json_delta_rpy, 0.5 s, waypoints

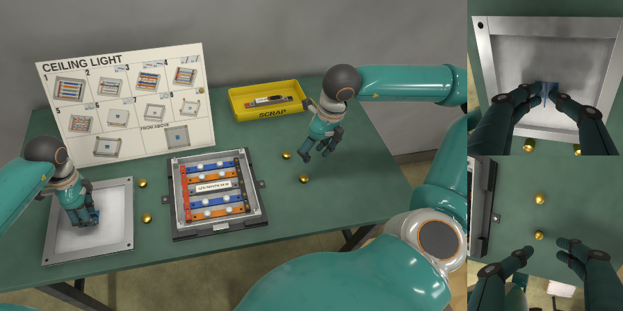R 398 -232 109, -1 -1 -100, 13 -99 1, 35, tips 0 -27 146, 12 25 147, -12 25 147. L 512 345 23, -9 2 -100, 97 -23 -10, 9, tips 0 14 145, 12 -12 147, -12 -13 147. Base. Camera 65 158 738, 53 -25 -81, -41 -91 1

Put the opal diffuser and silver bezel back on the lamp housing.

{"right": {"position": {"x": 0.1, "y": 0.0, "z": 0.0}, "thumb": {"thumb_x": 0.0, "thumb_y": -0.4, "thumb_z": -0.1}, "index": {"index_x": 0.0, "index_y": 0.1, "index_z": -0.1}, "middle": {"middle_x": 0.0, "middle_y": 0.1, "middle_z": -0.1}}, "left": {"position": {"x": 0.0, "y": 0.1, "z": 0.1}, "grip": 0.00, "thumb": {"thumb_x": 0.0, "thumb_y": -8.3, "thumb_z": -1.7}, "index": {"index_x": 0.0, "index_y": 9.1, "index_z": -2.3}, "middle": {"middle_x": 0.0, "middle_y": 7.9, "middle_z": -1.9}}}
